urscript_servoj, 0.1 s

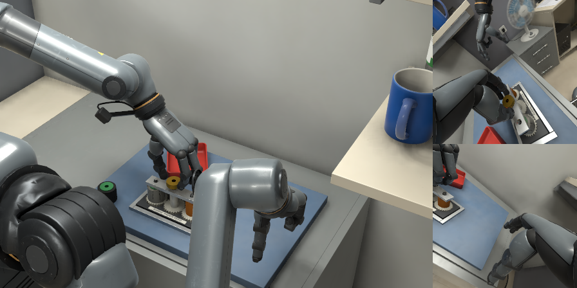R joints -13 31 6 141 25 -89 20, 435 -335 121, 0 0 -100, 100 -6 0, 96, tips 17 -13 122, 29 106 123, 6 107 125, -13 40 67. L joints 94 41 -95 102 113 -34 -27, 500 -93 109, 1 0 -100, 6 100 0, 30, tips 17 -23 123, 26 -70 125, 6 -70 124, -13 -40 67. Torso joints 635. Camera -315 -601 885, 72 37 -59, 46 -89 1
servoj([-0.2267, 0.5475, 0.1097, 2.4655, 0.4392, -1.5522, 0.3578]) # right
rq_move(0) # right
set_thumb([0.017, -0.013, 0.122]) # right
set_index([0.029, 0.106, 0.123]) # right
set_middle([0.006, 0.107, 0.125]) # right
set_ring([-0.013, 0.040, 0.067]) # right
servoj([1.6392, 0.7105, -1.6639, 1.7832, 1.9736, -0.5904, -0.4739]) # left
rq_move(175) # left
set_thumb([0.017, -0.023, 0.123]) # left
set_index([0.026, -0.070, 0.125]) # left
set_middle([0.006, -0.070, 0.124]) # left
set_ring([-0.013, -0.040, 0.067]) # left
set_torso([0.635])

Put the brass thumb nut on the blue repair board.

servoj([-0.2260, 0.5474, 0.1084, 2.4628, 0.4386, -1.5507, 0.3574]) # right
servoj([1.5345, 0.6378, -1.5084, 1.6196, 2.1134, -0.8511, -0.8730]) # left
rq_move(174) # left
set_thumb([0.017, -0.024, 0.123]) # left
set_index([0.026, -0.070, 0.124]) # left
